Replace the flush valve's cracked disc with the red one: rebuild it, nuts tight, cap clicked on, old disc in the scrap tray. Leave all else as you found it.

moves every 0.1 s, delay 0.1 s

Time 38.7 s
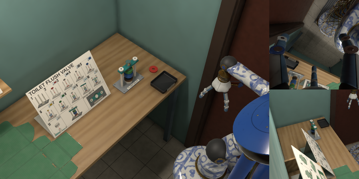C552 R606817493500600500441500420142t500418647i571541647m429541647e654762427

hold
R500498500
R500494500e500494500
R500488500e500487500
R500482500e500481500
R500476500e499479500
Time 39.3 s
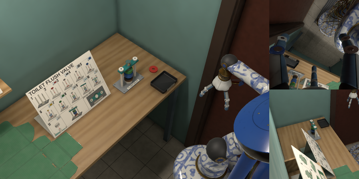C552 R606813493500600500441500420142t500418647i571541647m429541647e654760427

R500474500e499478500
R500476500e499478500
R500478500e500479500
R500478500e500479500
R500479500e500479500
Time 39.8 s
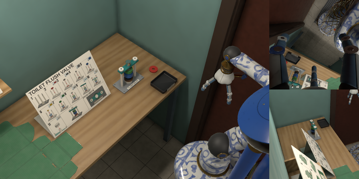C552 R606800493500600500440500420142t500418647i571541647m429541647e654748427

R500480500e500479500
R500480500e500479500
R500479500e500479500
R500478500e500479500
R500479500e500479500
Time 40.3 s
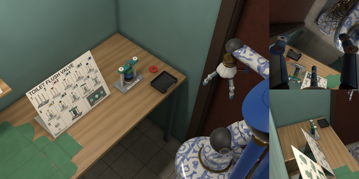C552 R606789493500600500441500420142t500418647i571541647m429541647e654737427

R499479500e500479500
R499480500e500479501
R500479500e500479500
R500480500e500479500
R500483500e501480500
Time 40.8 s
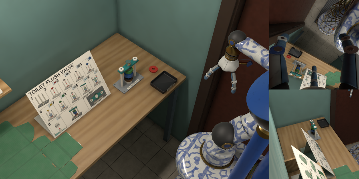C552 R606778493500600500441500420142t500418647i571541647m429541647e654726427

R500489500e501484501
R500495500
hold
hold
hold
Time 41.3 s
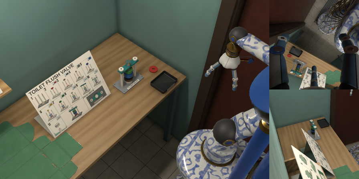C552 R606775493500600500441500420142t500418647i571541647m429541647e654720427

hold
B502501500
B508504500
B517507500
B526511500
B533515500
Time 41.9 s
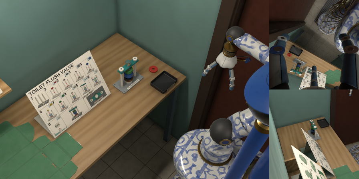C552 R601775494500600500440500420142t500418647i571541647m429541647e651720428

B540518500
B545520500
B548522500
B549522500
B549522500
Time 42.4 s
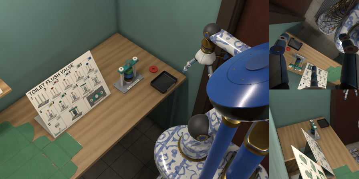C552 R580775499500600500441500420142t500418647i571541647m429541647e628720433

B547521501
B543519501
B537516500
B530513500
B521510500
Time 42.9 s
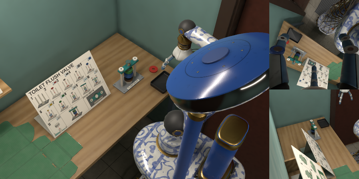C552 R553775504500600500441500420142t500418647i571541647m429541647e603720438

B512506500
hold
hold
hold
hold
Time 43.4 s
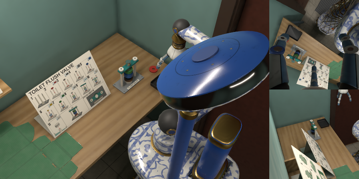C552 R549775505500600500441500420142t500418647i571541647m429541647e596720440

R491493508500505500500t500502500i498499500m502499500
R483488518500511500500t500508500i493496500m507496500
R471493528500518500500t500512500i490494500m510494500
R464502535500524500500t500511500i491495500m509495500
R461509538500529500500t500508500i491495500m509495500
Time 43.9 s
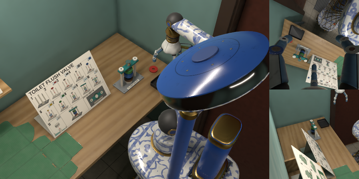C552 R540772514500600500426500433127t500429647i562536647m438536647e588714445

R461512538501532500500t500506500i491495500m509495500e456487534
R462515538501534500500t500505500i491495500m509495500e461495536
R462518537501536500500t500505500i491495500m509495500e466502539
R462520537502537500500t500507500i491495500m509494500e471508540
R462522536502538500500t500508500i491494500m509494500
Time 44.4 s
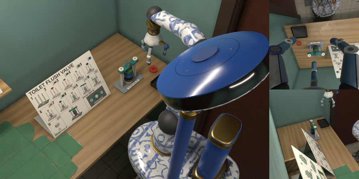C552 R520779533500600499401500487100t500439647i548528647m452528647e566709465

R464524535502537500500t500508500i490494500m510494500
R464527535501537500500t500508500i490494500m510494500
R465529534501535500500t500508500i489494500m511494500
R466532532502533500500t500508500i489494500m511494500
R470537529502529499500t500511499i494497499m505497499
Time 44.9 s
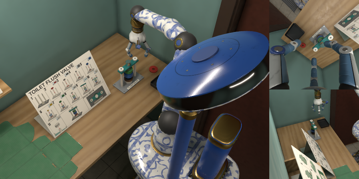C552 R501793552500600499414501550068t500452647i533519647m467519647e552719487

R474540525502525500500t500512499i495497499m506497499e481531530
R482538517501518500500t500512500i497498500e492528524
R491531508501511501500t500503500i494496499m506497499e501521516
R497518502501505501500t500515495i478487491m522487491e504511507
R499507500t500504500i499500500m500500501
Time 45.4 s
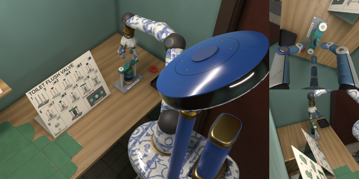C552 R491810561500600499435501576044t500466646i524514646m476514646e543733500

Rt500511497i491495496m509494496
Rt500496503i511506504m489506504
R500501500t500497502i507504503m493504503
R497508499t500496502m492505503
R494516498
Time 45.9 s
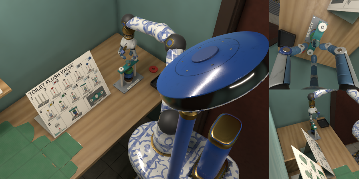C552 R491811561500600500436500577039t500472647i523513646m477513646e544734501

R495519498
R498516499
R500513499
R500512499
R500508500
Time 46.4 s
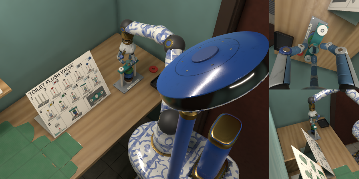C552 R490820560500600500436500577041t500471647i524514647m475514647e543737503

hold
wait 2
Rt500505500i495497500m505497500
hold
Rt500505500i495497500
Rt500505500i496498500m505497500
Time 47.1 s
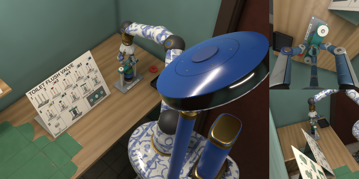C552 R490821561500600500436500577034t500475647i521512647m478513647e544738503

Rt500508497i490494496m510494496
Rt500519490i476486485m524486485
Rt500524486i470482478m530483479
Rt500522488i472483480m528485481
Rt500526485i468481476m532483476
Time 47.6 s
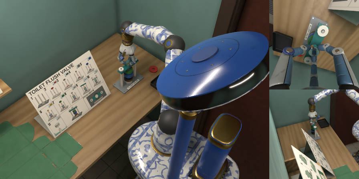C552 R490822561500600500436500577025t500479646i517510646m482510646e544738503

Rt500530481i464478469m536480470
R500498500t500532479i462477465m539478466
hold
Rt500533478i461477464m539478465
Ri461476464
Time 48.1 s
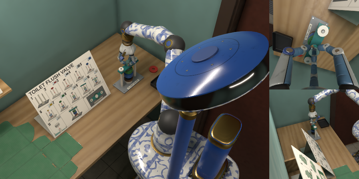C552 R490822561500600500436500577024t500480645i517510645m482510645e544738503

Rm540478465
hold
R500497500
R500495500
R500493500
R500493500
R500494500i459477463
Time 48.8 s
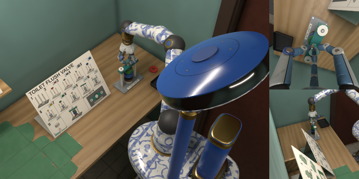C552 R490820561500600500436500577024t500480645i518509645m484511645e544737503

R500492500
R501491500
R501492500i459478463m538476465
R503492496500504500500
R509490488500511500500
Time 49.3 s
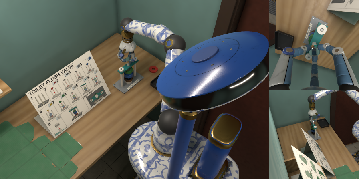C552 R490816561500600500436500577024t500480645i518509645m484511645e544736502

R516499479500520500500
R520518472500529499500
R521534471499536499500e515489490
R520540472499542500500i459478462m538475464e516496495
R520543474500544500500e517503500
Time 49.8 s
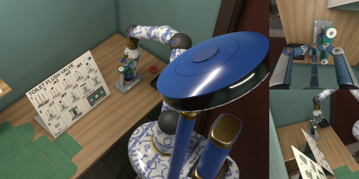C552 R497819551501600501465499594024t500480645i518509645m484511645e550728496

R517545476500545500500e515509503
R514546478500543500500e514515508
R514547480500540500500e515520511
R511545485500534501500e514525514
R507543489500527501500e511529515
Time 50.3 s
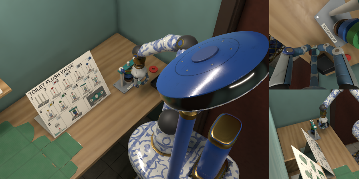C552 R506846538501600500547499588024t500480645i517510645m483510645e557734499

R503534493500518500500e508527513
R501521497500508500500e506519508
R500512500e505513505
R500509500e504511504
R500506500e504508503
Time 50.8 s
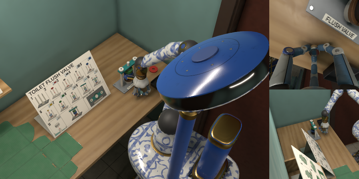C552 R508862535500600500570500571024t500480645i517510645m483510645e562746504

R500503500
hold
Rt500534477i459478463
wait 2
R500502500
R500503500
hold
R500503500500500500500
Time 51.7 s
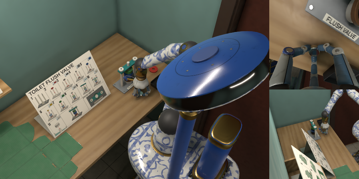C552 R508863535500600500570500572024t500480645i517510645m483510645e563748505

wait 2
R500501500t500519490i476487485m523486485
R500500500t500499500i499500500m501500500
Ri501500500m499500500
R501500500t500499500i501500500m499500500
Rt500499500i501501500m499501500
Rt500499500i501501500m498501500
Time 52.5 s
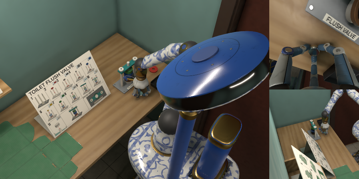C552 R508863535500600500570500572029t500477646i519511646m481511646e563748505

R500499500t500498499i502502500m498502500
R500497500i502502500m498502500
R500488500t500499500i502502500m498502500
R500478500500501500500t500499501i502501501m498501501
R500469499500503500500t500498501i502501501m498501501
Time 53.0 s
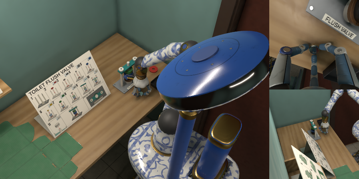C552 R509859535500600500570500572035t500475645i522513646m478513646e563746504

R500462497500505500500t500498501
R501455494500509500500i501501500
R502449491499512499500m499500500
R502446488499514499500i501500500
R502447485499515500500i501500500
